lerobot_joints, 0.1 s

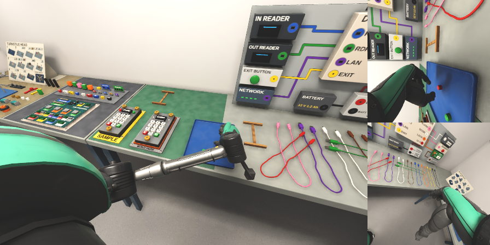R joints 118 106 -67 134 -89 103 -137, 289 -398 362, -1 1 -100, 94 -34 -1, 96, tips 15 -12 123, 21 106 124, 4 106 125, -13 107 122, -28 104 102. L joints 30 25 -46 105 -16 -85 14, 535 168 44, 25 64 -73, -95 30 -7, 11, tips 15 -28 124, 15 -66 125, 6 -43 74, -10 -40 66, -22 -40 59. Torso joints 321. Base. Camera 96 47 505, 64 43 -64, 54 -84 -3
{"right_j1.pos": 117.9, "right_j2.pos": 106.3, "right_j3.pos": -67.1, "right_j4.pos": 133.8, "right_j5.pos": -88.9, "right_j6.pos": 103.0, "right_j7.pos": -136.9, "right_grip.pos": 100, "right_thumb_x.pos": 15.0, "right_thumb_y.pos": -12.0, "right_thumb_z.pos": 123.1, "right_index_x.pos": 21.1, "right_index_y.pos": 105.7, "right_index_z.pos": 124.2, "right_middle_x.pos": 4.0, "right_middle_y.pos": 106.3, "right_middle_z.pos": 125.3, "right_ring_x.pos": -12.5, "right_ring_y.pos": 106.7, "right_ring_z.pos": 121.6, "right_little_x.pos": -28.1, "right_little_y.pos": 104.4, "right_little_z.pos": 102.2, "left_j1.pos": 30.5, "left_j2.pos": 24.6, "left_j3.pos": -46.4, "left_j4.pos": 105.1, "left_j5.pos": -16.5, "left_j6.pos": -84.8, "left_j7.pos": 14.4, "left_grip.pos": 12, "left_thumb_x.pos": 14.8, "left_thumb_y.pos": -28.4, "left_thumb_z.pos": 123.8, "left_index_x.pos": 15.0, "left_index_y.pos": -65.7, "left_index_z.pos": 125.3, "left_middle_x.pos": 5.9, "left_middle_y.pos": -43.2, "left_middle_z.pos": 74.0, "left_ring_x.pos": -9.7, "left_ring_y.pos": -40.3, "left_ring_z.pos": 65.9, "left_little_x.pos": -21.5, "left_little_y.pos": -39.6, "left_little_z.pos": 59.3, "t1.pos": 321.0, "forward.pos": 0.0, "left.pos": 0.0, "turn_left.pos": 0.0}

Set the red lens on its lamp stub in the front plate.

{"right_j1.pos": 117.9, "right_j2.pos": 106.2, "right_j3.pos": -67.1, "right_j4.pos": 133.8, "right_j5.pos": -88.9, "right_j6.pos": 103.0, "right_j7.pos": -136.8, "right_grip.pos": 100, "right_thumb_x.pos": 14.9, "right_thumb_y.pos": -12.0, "right_thumb_z.pos": 123.1, "right_index_x.pos": 21.1, "right_index_y.pos": 105.6, "right_index_z.pos": 124.3, "right_middle_x.pos": 3.9, "right_middle_y.pos": 106.3, "right_middle_z.pos": 125.3, "right_ring_x.pos": -12.6, "right_ring_y.pos": 106.7, "right_ring_z.pos": 121.6, "right_little_x.pos": -28.2, "right_little_y.pos": 104.3, "right_little_z.pos": 102.2, "left_j1.pos": 29.0, "left_j2.pos": 25.0, "left_j3.pos": -38.0, "left_j4.pos": 106.8, "left_j5.pos": -4.4, "left_j6.pos": -83.1, "left_j7.pos": 14.4, "left_grip.pos": 10, "left_thumb_x.pos": 15.3, "left_thumb_y.pos": -28.8, "left_thumb_z.pos": 124.0, "left_index_x.pos": 15.3, "left_index_y.pos": -63.6, "left_index_z.pos": 124.8, "left_middle_x.pos": 5.8, "left_middle_y.pos": -43.5, "left_middle_z.pos": 74.2, "left_ring_x.pos": -9.7, "left_ring_y.pos": -40.2, "left_ring_z.pos": 65.9, "left_little_x.pos": -21.4, "left_little_y.pos": -39.6, "left_little_z.pos": 58.7, "t1.pos": 321.0, "forward.pos": 0.0, "left.pos": 0.0, "turn_left.pos": 0.0}
